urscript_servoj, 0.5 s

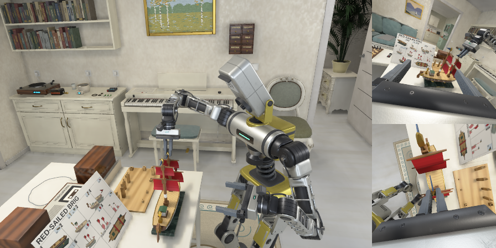R joints 115 62 -99 117 -74 76 3, 414 -192 1080, 20 27 -94, 80 -60 0, 11. L joints -3 23 33 136 -84 73 -26, 374 218 1103, 62 -78 -7, -77 -62 13, 110. Torso joints 421. Base. Camera 808 814 1725, -40 -81 -42, -89 46 -4
servoj([2.0131, 1.0745, -1.7327, 2.0500, -1.2971, 1.3302, 0.0484]) # right
rq_move(229) # right
servoj([-0.0526, 0.4100, 0.5689, 2.3653, -1.4613, 1.2796, -0.4608]) # left
rq_move(0) # left
set_torso([0.421])
set_base([0.000, 0.000, 0.0000])

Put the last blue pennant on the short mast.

servoj([2.0124, 1.1035, -1.7322, 2.0686, -1.2992, 1.3351, 0.0391]) # right
rq_move(254) # right
servoj([-0.0517, 0.4104, 0.5679, 2.3647, -1.4617, 1.2794, -0.4602]) # left
set_base([0.000, 0.000, 0.0002])
